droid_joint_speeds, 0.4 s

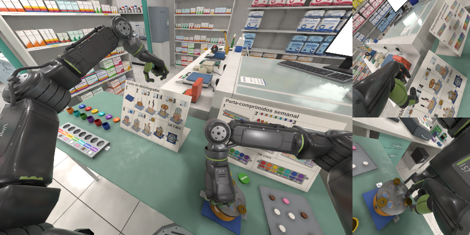R joints 85 27 -89 118 121 -99 -101, 252 -91 115, 0 0 -100, -96 -27 0, 0, tips 1 36 124, 29 58 125, 7 45 69, -10 42 61, -22 41 56. L joints 105 37 -80 63 106 -78 -21, 603 201 321, 0 -1 -100, -64 77 0, 16, tips 17 -25 107, 17 -69 108, 7 -44 74, -10 -41 66, -21 -39 60. Torso joints 455. Base. Camera 107 17 553, 74 14 -65, 19 -98 0

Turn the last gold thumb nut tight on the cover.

[0.00, 0.00, 0.00, 0.00, 0.00, 0.00, 0.00, 1.00, 0.017, 0.002, 0.000, -0.008, -0.005, -0.003, 0.000, 0.000, 0.000, 0.000, 0.000, 0.000, 0.000, 0.000, 0.000, 0.00, 0.00, 0.00, 0.00, 0.00, 0.00, 0.00, 0.83, 0.000, 0.000, 0.000, 0.000, 0.000, 0.000, 0.000, 0.000, 0.000, 0.000, 0.000, 0.000, 0.000, 0.000, 0.000, 0.000, 0.000, 0.000, 0.000]
